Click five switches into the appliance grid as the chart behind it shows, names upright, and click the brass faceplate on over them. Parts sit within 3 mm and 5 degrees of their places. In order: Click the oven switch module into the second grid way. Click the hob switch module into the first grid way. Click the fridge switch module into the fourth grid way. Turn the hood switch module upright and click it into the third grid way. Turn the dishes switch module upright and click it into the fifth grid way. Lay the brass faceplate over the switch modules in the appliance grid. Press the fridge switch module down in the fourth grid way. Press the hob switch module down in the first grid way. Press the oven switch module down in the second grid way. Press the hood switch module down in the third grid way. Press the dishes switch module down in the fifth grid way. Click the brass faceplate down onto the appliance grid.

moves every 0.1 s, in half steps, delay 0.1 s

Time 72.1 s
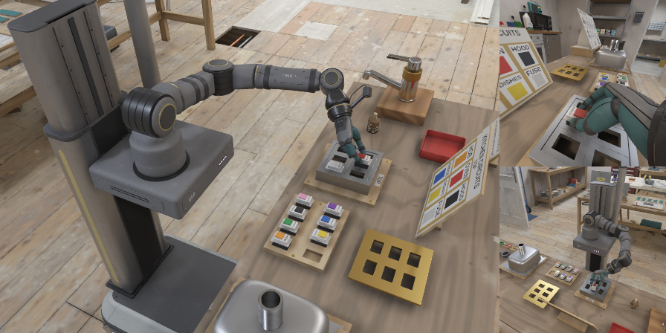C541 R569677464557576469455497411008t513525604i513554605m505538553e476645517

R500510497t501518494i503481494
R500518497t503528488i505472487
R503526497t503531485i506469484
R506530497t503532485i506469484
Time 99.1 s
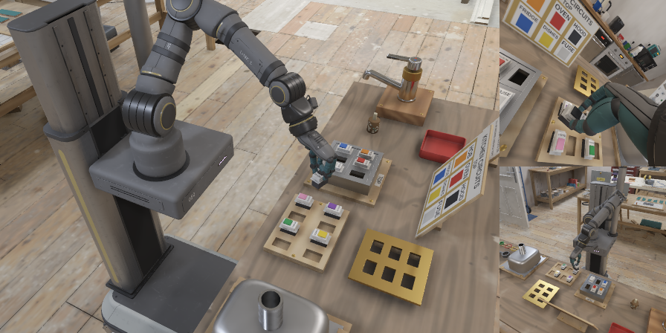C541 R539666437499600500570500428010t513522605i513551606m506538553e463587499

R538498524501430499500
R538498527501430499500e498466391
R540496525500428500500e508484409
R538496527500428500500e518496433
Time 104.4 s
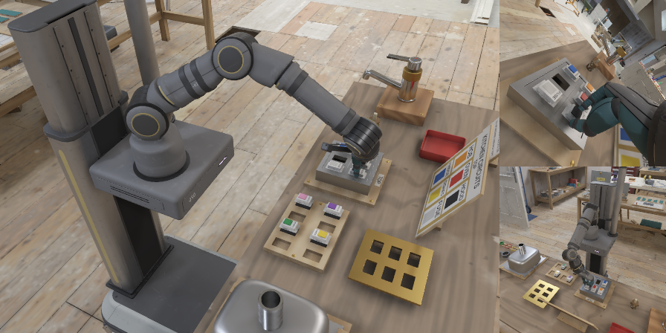C541 R566680455500600500547500588009t513523604i513552606m506538553e492600459

Rt500499500i500501500
Rt500499500i499502500
Rt500498500
Rt500495499i500506499m500500501
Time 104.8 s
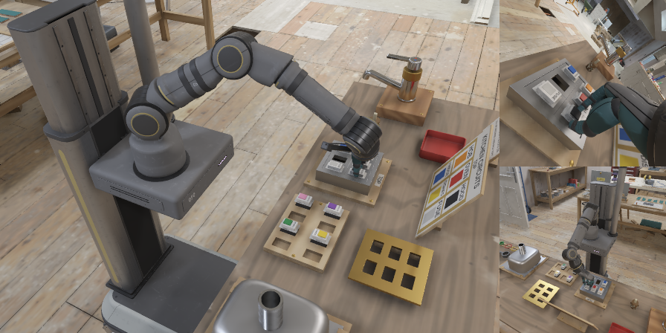C541 R566680455500600500547500588012t513521604i513554606m506538553e492600459

Rt500495500i500506499m500501503
Rt500498500m500499504
Ri500502500m500500505
R499496499m500500505
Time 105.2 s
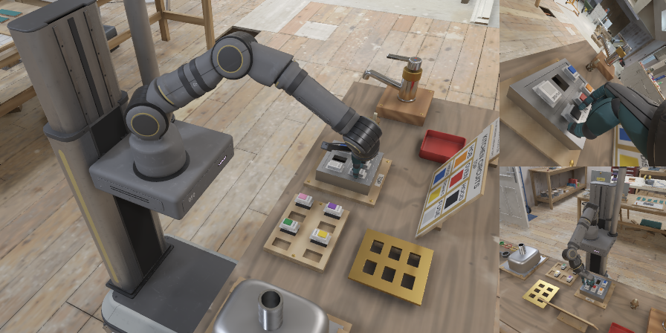C541 R566680455500600500547500588019t513517604i513559605m506538556e492600459

R499474496t500501500m500500505
R493452487m500499504
R473450454
R448464418500498500500e476474479
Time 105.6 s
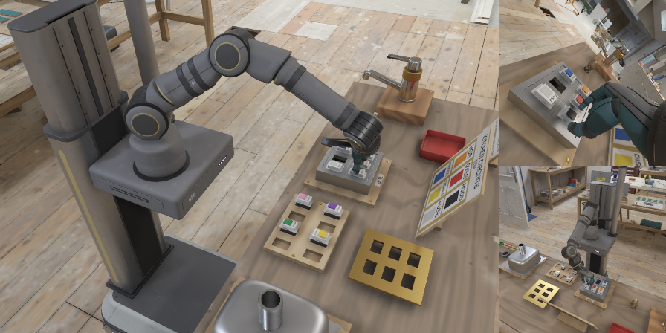C541 R565675454500600500547500588018t513518604i513560605m506537561e491598459

R433480392
R428486385
R427492383
R427496383
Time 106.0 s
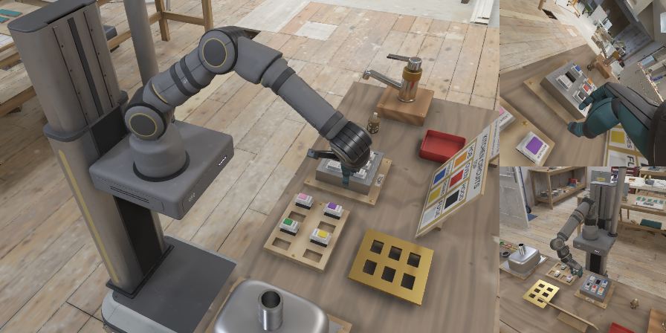C541 R554671436500600500546500589018t513518604i513560605m506537562e487594454

R426502385
R428508387e491510455
R437522399e500520458
R448538416
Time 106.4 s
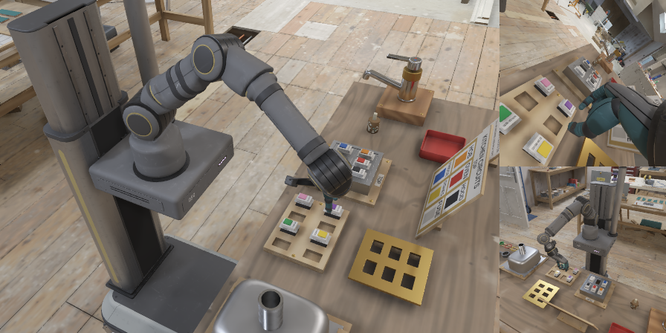C541 R542671416500600500546500589018t513518604i513560605m506537562e484594445

R467552448
R484558473
R496554493
R500544500
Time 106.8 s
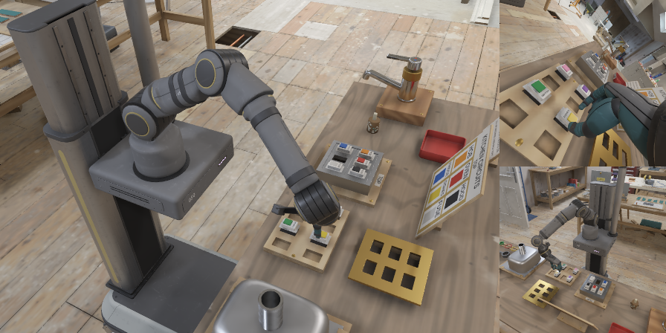C541 R536680407500600500546500589018t513518604i513560605m506537562e485599439

R501526501
hold
hold
hold
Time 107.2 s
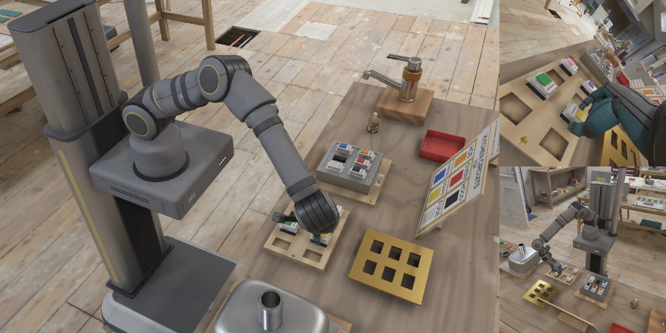C541 R536685407500600500546500589018t513518604i513560605m506537562e487601438

Rt500502500i500497500
Rt500504500i500495500
R499500501i500495500
Rt500504500i500495500
Ri500495500
Rt499503500i500495500
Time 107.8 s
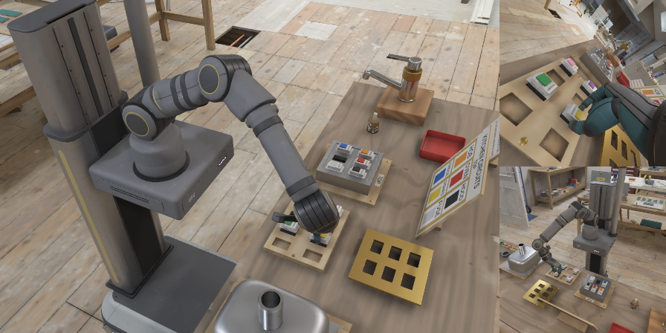C541 R536685407500600500546500589012t513521604i513556605m506537562e486601438

Rt500503500i501496499
Rt500509498i501491497m500500498
Rt501515495i502485494m500500497
Rt501516495
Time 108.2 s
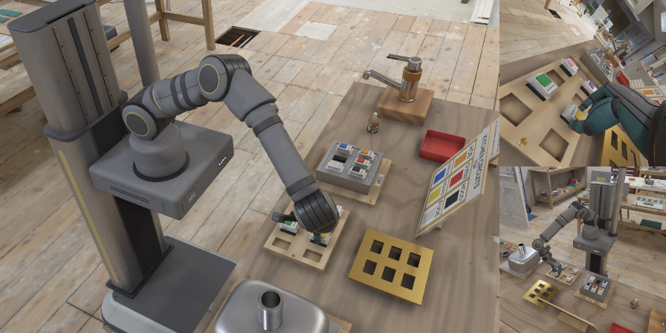C541 R536685407500600500546500589010t513522605i513553605m506537562e486601438

R500494500500502500500t502517495i503484495m500500497
R500470500500506500500
R500444500500514500500m500500497
R500424500500534500500i502484494
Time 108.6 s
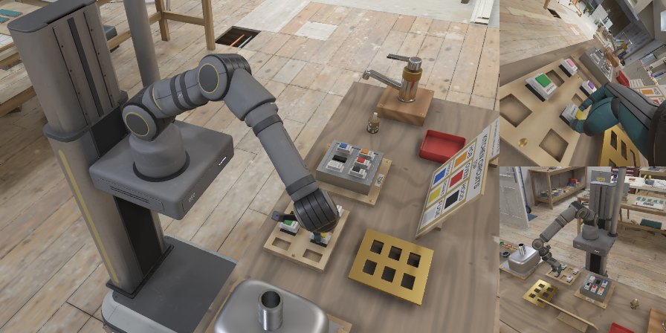C541 R536684407500600500547500588009t513523604i513552606m506537558e486600438

R501418504500552500500
R504430516500566500500m500500498e455434554
R509450531500570500500
R515472548500570500500
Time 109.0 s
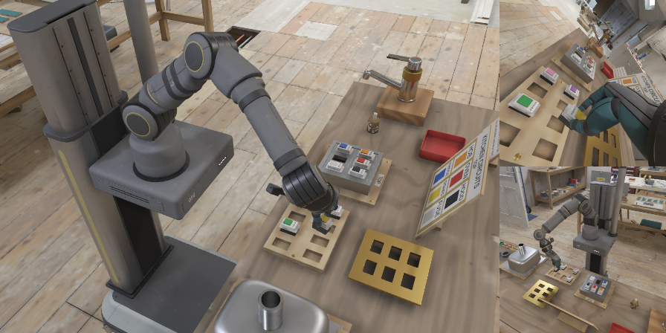C541 R537670408500600500569500573009t513523604i513552605m506537556e480590444

R519484555500570500500m500500498
R519492561500570500500
R519494561500570500500
R519494561500570500500
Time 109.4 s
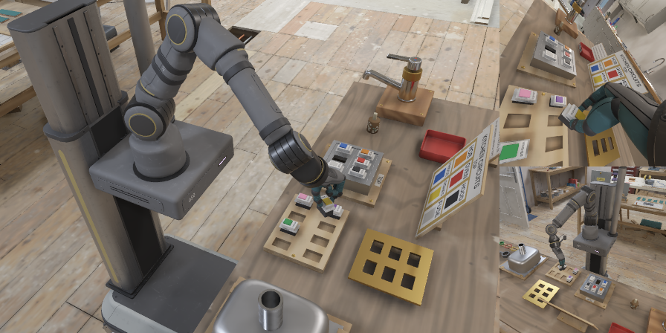C541 R539667417500600500593500537009t513523604i513552605m506537554e471581455

R520494559500570500500
R520494559500570500500
R519496558500570500500
R519498558500570500500e495502579
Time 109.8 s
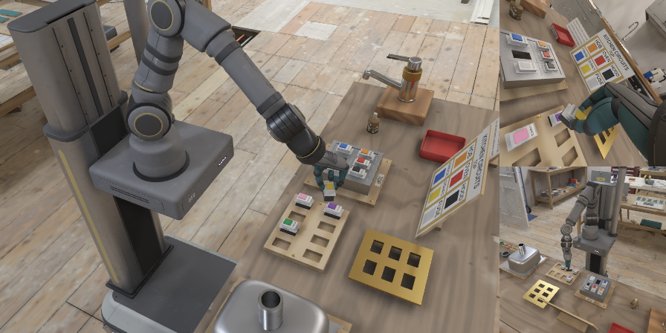C541 R543666428499600500600501495009t513523604i513552605m506537553e462576462

R520498556500568500500e514518614
R523496559499568499500
R523494559499570499500
R522494561499572499500
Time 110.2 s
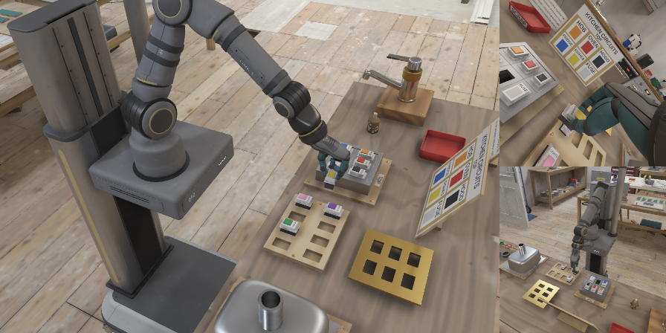C541 R546666438499600500590501456009t513523604i513552605m506537553e463578479

R522496561499572499500
R520498559499572499500
R519502558499570499500
R519504555501570499500
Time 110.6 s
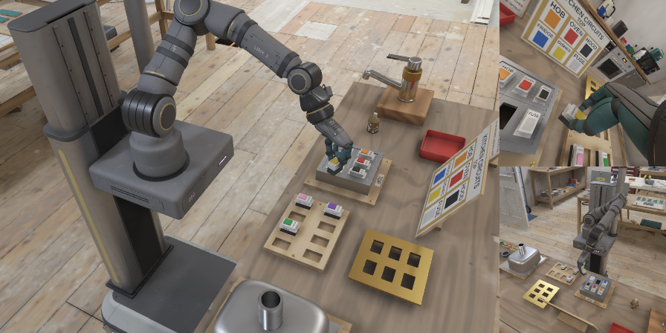C541 R550665449499600500563500422009t513523604i513552605m506537553e467596507

R519504555501570499500
R519504555500572500500
R519504555500572500500
R519504555500572500500
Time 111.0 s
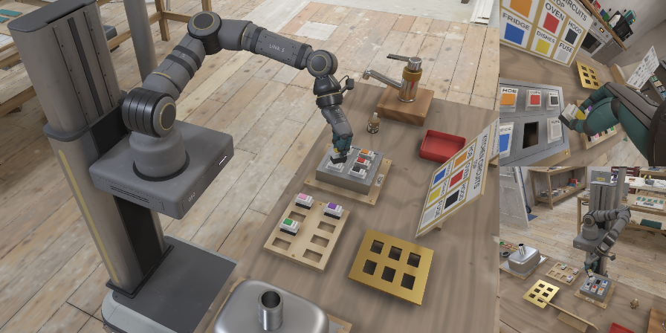C541 R553666459500600500525500403009t513523604i513552605m506537553e472613515

R517504554500570500500
R514510542500570500500
R509520528500568500500
R504532513503556500500
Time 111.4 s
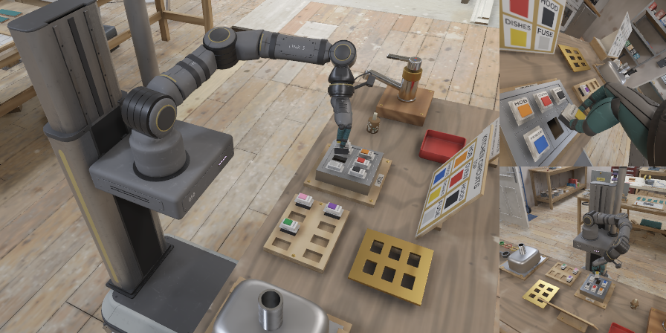C541 R556667469500600499482499402009t513523604i513552605m506537553e481621511

R500538506503540500500
R500528500501522499500
hold
hold
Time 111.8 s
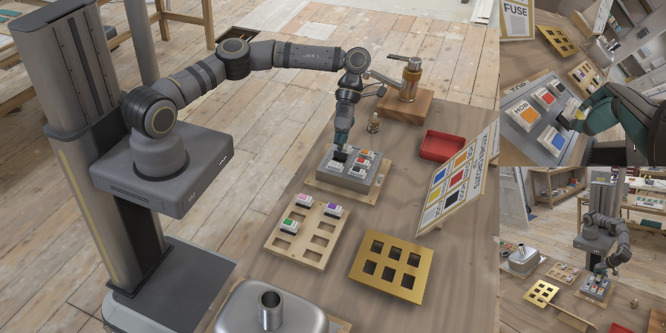C541 R557673471500600499455499411009t513523604i513552605m506537553e488625505

hold
R499500499
R496502499499498501500e497510506
R494504497
R494504497499498501500
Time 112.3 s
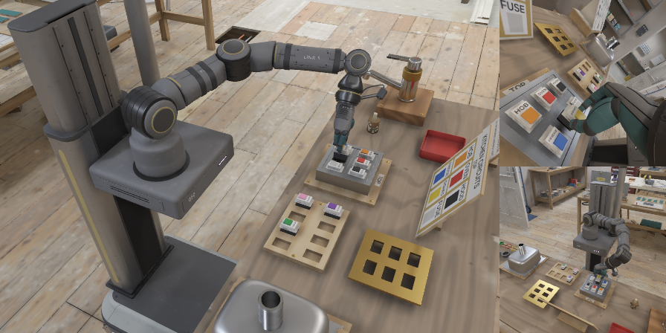C541 R557673471500600499455499411009t513523604i513552605m506537553e488626505

R497508497
R500510497
R500514497
R500514497
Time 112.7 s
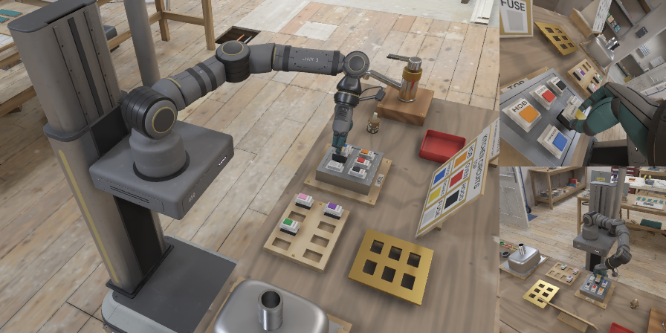C541 R556675470499600499455498411009t513523604i513552605m506537553e488627505

R499512499
hold
hold
hold
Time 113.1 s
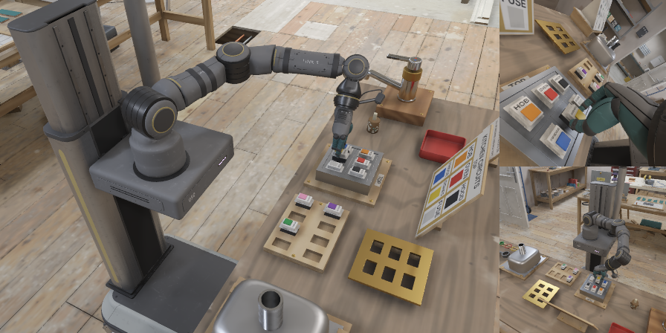C541 R556677470500600499455499411009t513523604i513552605m506537553e488628506

R500510497t501520493i503481492m500501500
R500518497t503530487i506472486
R500526497t503533484i506469483
R500530497t504534484i507469483
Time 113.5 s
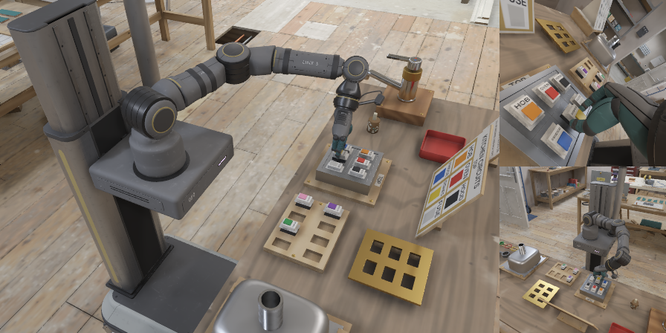C541 R556678470500600499455499411008t513524604i513552605m506538553e488628506

R499530499
R499534499
R500530497
hold
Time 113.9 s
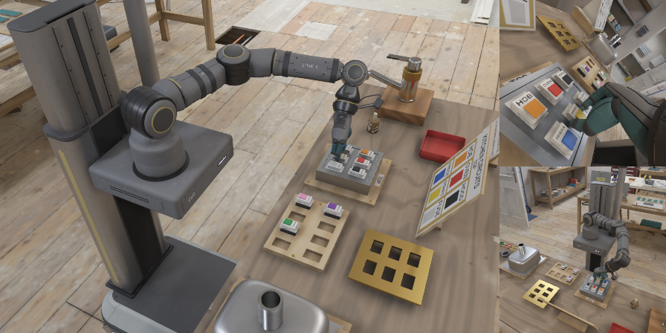C541 R556681470500600498455499411008t513524604i513552605m506538553e488630506

R500524497500500503500
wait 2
R500516497
R500508497
R500500497
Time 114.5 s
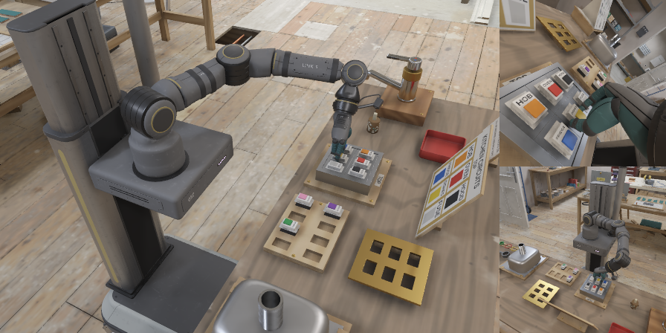C541 R556681471500600498455498410008t513524604i513552605m506538553e488630506

R500494497
R500492497
hold
hold
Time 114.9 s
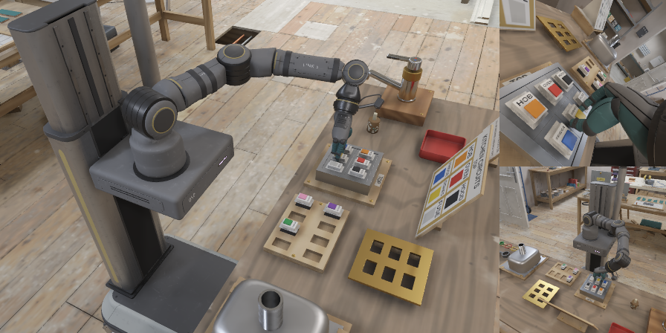C541 R556680470499600498455498411008t513524604i513552605m506538553e488629506

Rt502526490i505475488
Rt501509497i502491497
Rt500499500i500501500
Rt500499500i500501500
R499496499t500499500i500502500
Rt500499500i500502500
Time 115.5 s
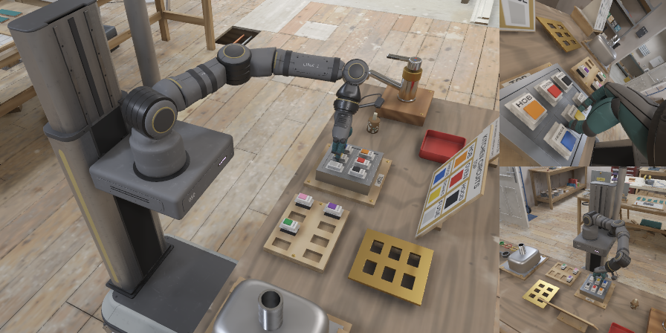C541 R556680470499600498455498411012t513521605i513554606m506538553e488629505

Rt500496500i500506500m500500501
Rt500495500m500499504
Rt500497500m500498506
Rt499500500m499499506
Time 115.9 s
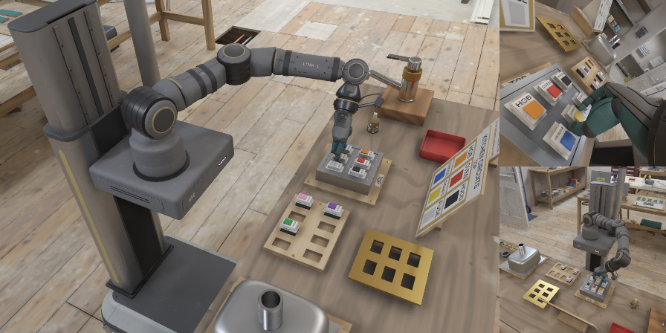C541 R556680470499600498455498411018t513518604i513559606m506537555e488629506

R500496497t500501500m499500505
R500476497501496499500
R501456493501488499500t500501500
R505450472503470500500m500500501
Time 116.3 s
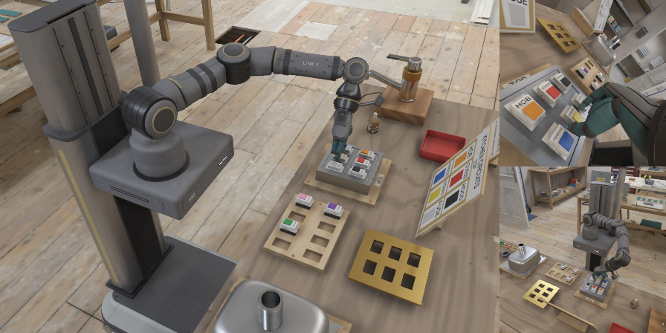C541 R556678470500600498456498410018t513518604i513560606m505537561e488629506

R514460443503454500500m500500501e482474513
R520476411503446500500e489480506
R526486388501446499500
R530490375500448500500
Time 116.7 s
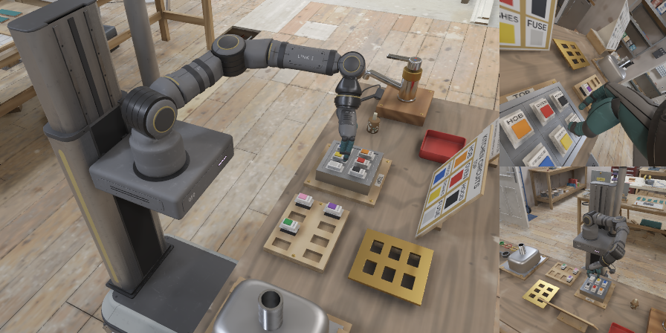C541 R559671460500600500481500402017t513519604i513560606m505537562e485624507

R533492372500448500500
R533496370499446499500
R533500370499444499500
R533504370499444499500
